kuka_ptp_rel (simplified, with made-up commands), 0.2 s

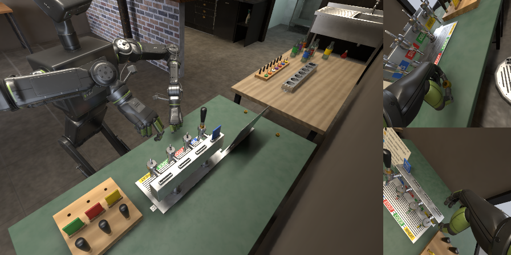R joints 126 41 -108 113 -96 68 -114, 484 -119 1135, -1 0 -100, 99 14 0, 50, tips 15 14 124, 24 79 125, 6 79 125, -10 40 66, -22 39 59. L joints 50 69 -82 122 60 -37 2, 362 191 829, 0 0 -100, -57 82 0, 7, tips 17 -31 107, 18 -62 108, 6 -44 66, -9 -40 58, -21 -39 53. Torso joints 441. Base. Camera 817 -446 1590, -34 64 -69, 87 49 3

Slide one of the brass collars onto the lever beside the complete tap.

R: GRIP(50.3)
L: PTP_REL {A1 3.46, A2 -1.23, A3 3.61, A4 4.01, A5 -0.38, A6 -7.23, A7 7.69}
L: GRIP(0.0)
L: SET_middle({middle_x 0.0, middle_y -1.0, middle_z -1.5})
